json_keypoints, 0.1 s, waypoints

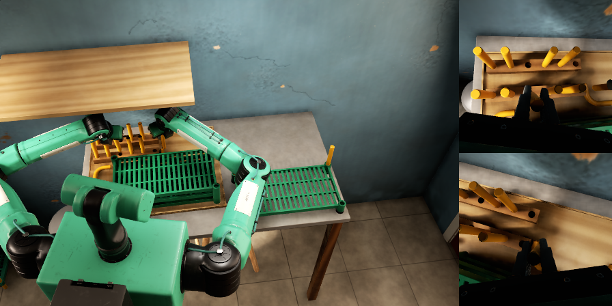R 724 63 116, 36 29 -89, 64 -77 1, 15. L 667 228 141, 54 0 -84, 3 -100 2, 15. Base. Camera -440 -330 1363, 66 7 -75, 10 -99 0
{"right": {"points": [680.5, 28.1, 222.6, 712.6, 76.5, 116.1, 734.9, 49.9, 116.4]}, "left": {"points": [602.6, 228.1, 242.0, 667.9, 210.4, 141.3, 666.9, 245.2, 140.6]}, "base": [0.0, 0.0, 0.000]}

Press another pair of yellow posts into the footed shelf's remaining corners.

{"right": {"points": [696.2, -44.2, 224.6, 729.3, -2.9, 116.4, 742.1, -18.4, 116.3]}, "left": {"points": [558.9, 219.2, 260.8, 638.4, 197.3, 173.1, 639.4, 217.2, 171.3]}, "base": [-0.4, 0.5, 0.000]}
